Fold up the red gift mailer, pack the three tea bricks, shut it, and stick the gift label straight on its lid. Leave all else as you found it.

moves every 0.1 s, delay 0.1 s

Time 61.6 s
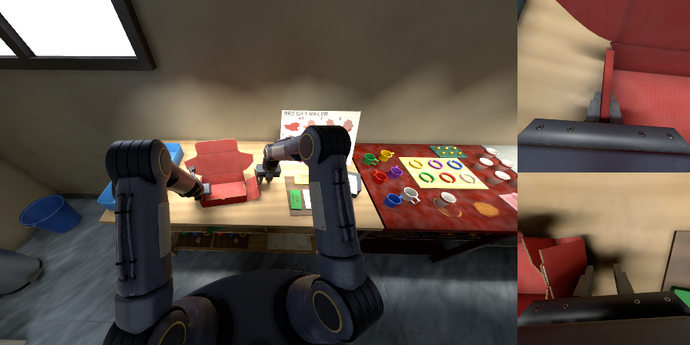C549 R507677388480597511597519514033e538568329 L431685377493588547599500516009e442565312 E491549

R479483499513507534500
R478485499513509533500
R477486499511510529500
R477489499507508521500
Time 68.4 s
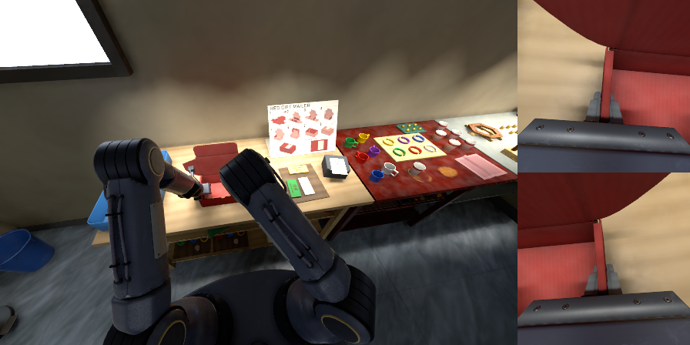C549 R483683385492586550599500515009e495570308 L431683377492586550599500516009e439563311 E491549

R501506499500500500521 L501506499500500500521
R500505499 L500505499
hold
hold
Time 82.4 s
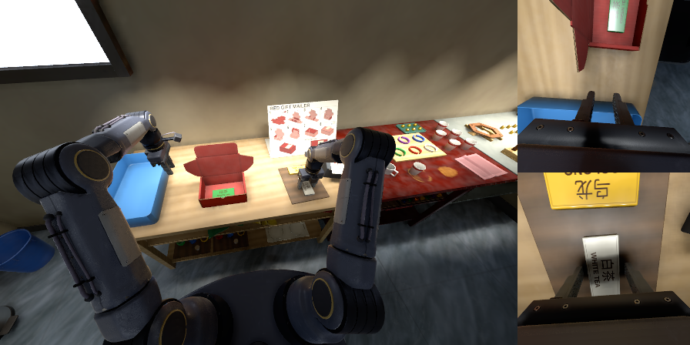C549 R563685386500600500598500519070e565571329 L408640375505600500515500401030e418559300 E491549

hold
hold
hold
hold
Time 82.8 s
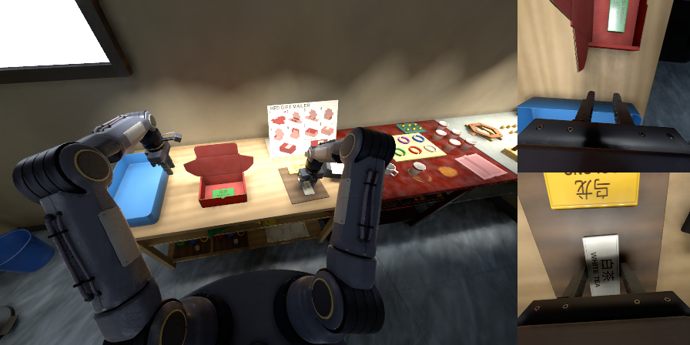C549 R563685386500600500598500519052e565571329 L408640375505600500515500401030e418559300 E491549

hold
hold
R500499500500500500495
hold
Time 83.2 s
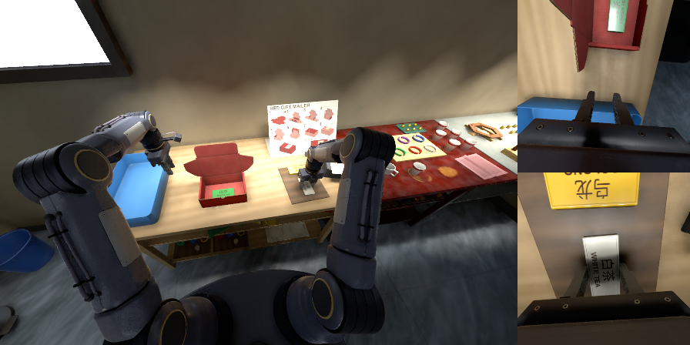C549 R563685386500600500598500519052e565571329 L408640375505600500515500401030e418559300 E491549

R500499499
hold
R500497499
R498487499
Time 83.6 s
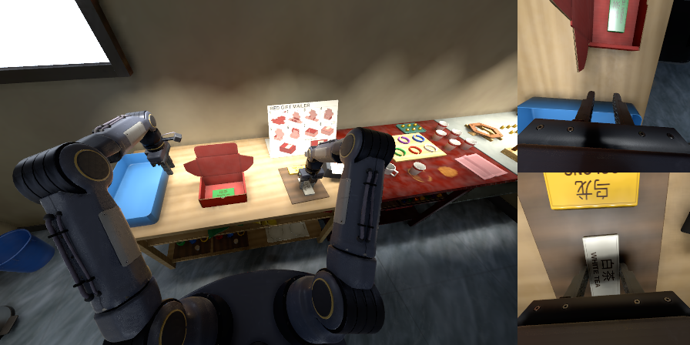C549 R563685386500600500598500519052e565571329 L408640375505600500515500401030e418559300 E491549

R494476499500499500500
R484468498500491500500
R472467497500480500500
R460474497500470500500
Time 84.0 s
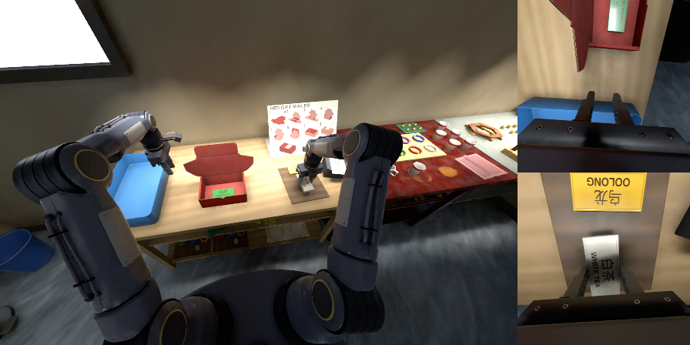C549 R558674386500600500596500529052e564566326 L408640375505600500515500401030e418559300 E491549

R452483497500463500500
R450488497500460500500
R450489497500459500500
R449489497500458500500
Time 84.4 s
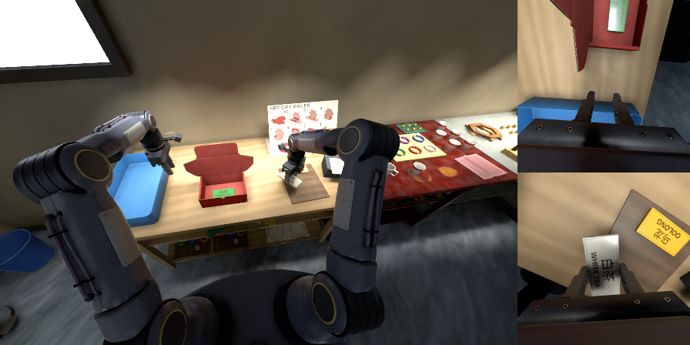C549 R537667385500600500565500576052e559562324 L408640375505600500515500401030e419559300 E491549

R450489498500459500500
R449488498500459501500
R447489497500461501500
R444492494501471500500
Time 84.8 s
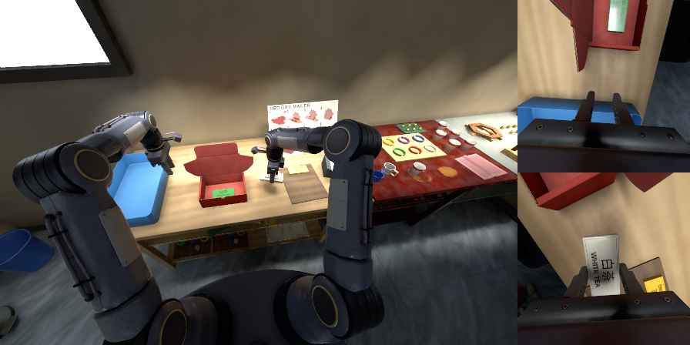C549 R515662384500600500508500600052e553564326 L408640375505600500515500401030e419559300 E491549

R438494492501482500500
R437496490500492500500e465514507
R438499489
R438500489
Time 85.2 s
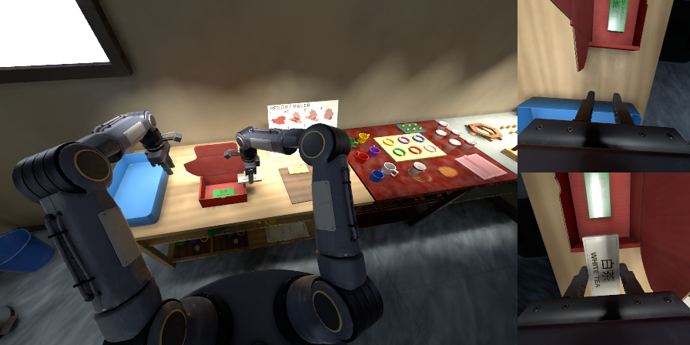C549 R488660381500600500484500599052e539568329 L408640375505600500515500401030e419559300 E491549

R438501489
R448513490
R458527492
R476538496
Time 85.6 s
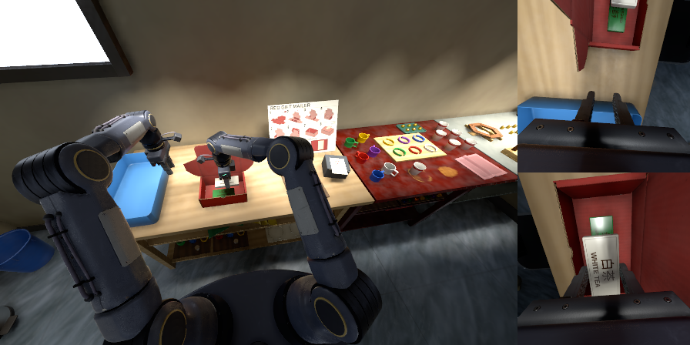C549 R463664376500600500484501599052e521576330 L408639375505600500515500401030e419559300 E491549

R488542498
R496534499
R500520499
R502508499
